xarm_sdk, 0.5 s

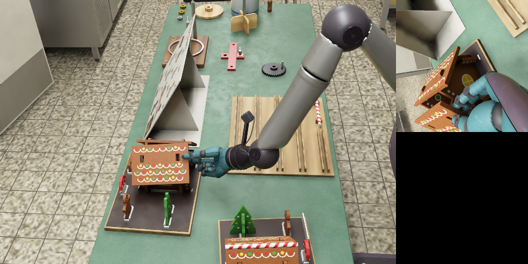R 695 12 151, 100 1 -5, -3 -60 -80, 2, tips 15 37 125, 25 53 126, 7 55 124, -10 43 56, -22 42 51. Base. Camera 521 968 1058, 11 -76 -64, -99 -10 -6
arm.set_servo_cartesian([695.4, 12.1, 151.0, -93.7, -37.1, -87.1])
arm.set_gripper_position(19)
arm.move_thumb(14.6, 37.0, 124.5)
arm.move_index(24.7, 53.4, 126.0)
arm.move_middle(6.8, 54.9, 124.4)
arm.move_ring(-10.1, 43.4, 55.7)
arm.move_little(-22.1, 42.0, 50.5)
base.move(0.0, 0.0, 0.0)

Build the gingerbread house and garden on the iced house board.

arm.set_servo_cartesian([694.4, 9.8, 145.7, -90.2, -39.5, -92.4])
arm.set_gripper_position(0)
arm.move_thumb(22.1, 66.2, 111.3)
arm.move_index(21.0, 41.3, 120.8)
arm.move_middle(5.5, 43.7, 118.2)
arm.move_ring(-10.2, 43.6, 55.5)
arm.move_little(-21.6, 41.6, 50.9)
base.move(-0.1, 0.1, 0.0)
